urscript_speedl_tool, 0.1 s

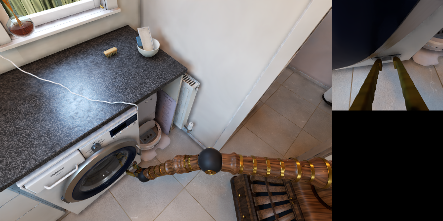R -156 1585 519, -38 84 39, 72 0 69, 46. Camera 1712, 7 81 59, 100 -9 0

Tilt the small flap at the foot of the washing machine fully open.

speedl(in_tool([0.000, 0.000, 0.000, 0.00, 0.00, 0.00]), a=5)
rq_move(192)
